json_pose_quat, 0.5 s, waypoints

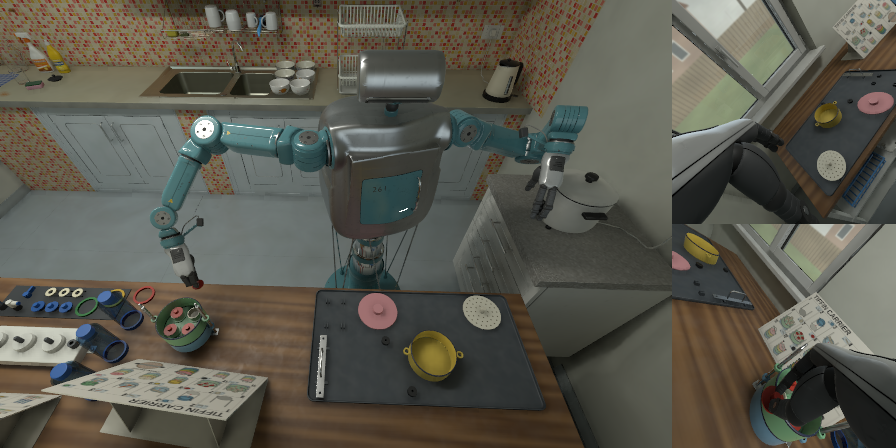R 180 -656 164, 7 2 -100, 99 12 7, 2, tips 15 34 124, 16 57 125, 7 45 63. L 319 340 401, 0 0 -100, -88 48 0, 96, tips 15 12 123, 21 -106 124, 4 -106 125. Base. Camera 779 -350 991, -65 17 -74, 25 97 0
{"right": {"position": [0.180, -0.656, 0.164], "rotation": [0.020, 0.661, 0.749, 0.028], "gripper": 0.002, "thumb": [0.015, 0.034, 0.124], "index": [0.016, 0.057, 0.125], "middle": [0.007, 0.045, 0.063]}, "left": {"position": [0.319, 0.340, 0.401], "rotation": [0.000, 0.511, -0.860, -0.001], "gripper": 0.096, "thumb": [0.015, 0.012, 0.123], "index": [0.021, -0.106, 0.124], "middle": [0.004, -0.106, 0.125]}, "base": [0.000, 0.000, 0.000]}

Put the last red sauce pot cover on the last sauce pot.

{"right": {"position": [0.244, -0.682, 0.130], "rotation": [0.023, 0.666, 0.746, 0.024], "gripper": 0.000, "thumb": [0.015, 0.042, 0.121], "index": [0.017, 0.049, 0.122]}}
